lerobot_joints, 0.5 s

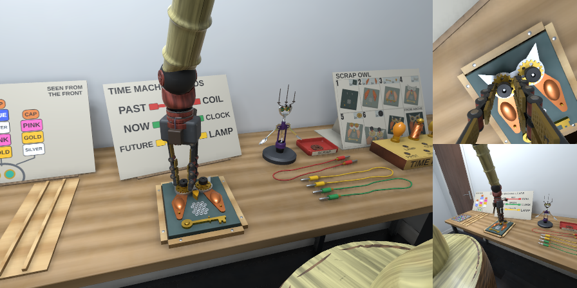R joints 3 25 37 85 0 33 -138, 604 -34 60, 0 0 -100, -71 -71 0, 31. Torso joints 262. Base. Camera 63 215 463, 75 -49 -45, -54 -84 1
{"j1.pos": 3.4, "j2.pos": 24.7, "j3.pos": 37.0, "j4.pos": 85.4, "j5.pos": -0.4, "j6.pos": 32.6, "j7.pos": -138.1, "grip.pos": 24, "t1.pos": 261.8, "forward.pos": 0.0, "left.pos": 0.0, "turn_left.pos": 0.0}

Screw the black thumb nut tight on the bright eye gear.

{"j1.pos": 3.4, "j2.pos": 24.6, "j3.pos": 37.0, "j4.pos": 85.5, "j5.pos": -0.4, "j6.pos": 32.7, "j7.pos": -122.9, "grip.pos": 12, "t1.pos": 261.8, "forward.pos": 0.0, "left.pos": 0.0, "turn_left.pos": 0.0}
